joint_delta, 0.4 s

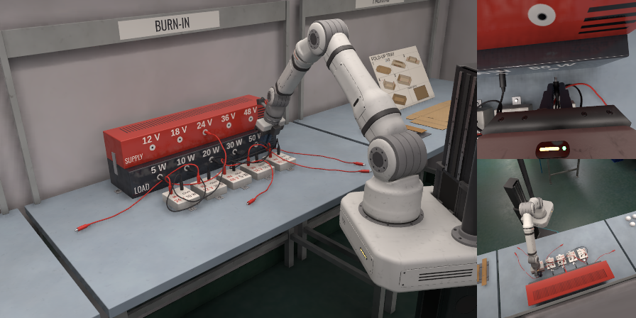R joints 71 45 91 14 22 -25, 302 -634 61, 21 -32 -92, -84 -54 0, 11. Torso joints 484. Base. Camera 547 1020 708, -8 -92 -39, -99 10 -4

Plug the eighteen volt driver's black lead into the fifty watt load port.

R499504499503496496489 B500500500
